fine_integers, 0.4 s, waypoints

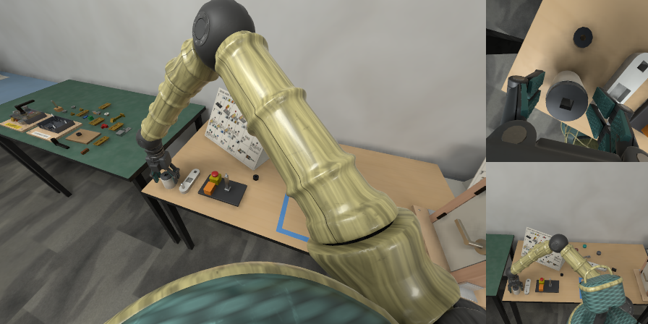R 746 165 53, 1 0 -100, -35 -94 -1, 78. Base. Head -16 45. Camera 128 -22 698, 68 -19 -71, -27 -96 0
74612,16491,5286,-30882,5500,-108,7789,0,0,0,-2784,7862

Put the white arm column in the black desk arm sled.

74651,16485,5379,-30855,5638,-110,6674,-4,0,-2,-2765,7858
